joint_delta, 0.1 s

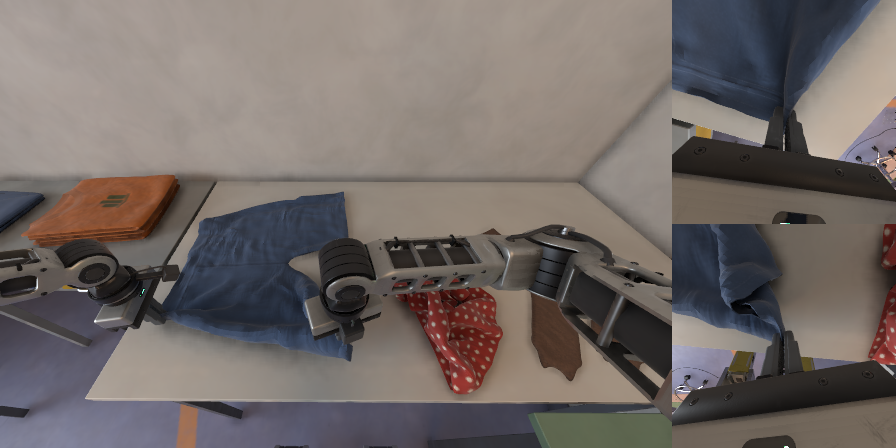R joints 60 19 -88 119 62 -96 79, 277 -12 895, 0 0 -100, 33 -94 0, 4. L joints 86 79 -123 109 75 -56 -46, 328 391 834, 0 0 -100, -99 -14 0, 5. Torso joints 470. Base. Head 0 46. Camera 121 0 1344, 70 0 -72, 0 -100 0

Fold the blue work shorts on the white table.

R468512490493462513560497 L499504500503498499501498 B500500500
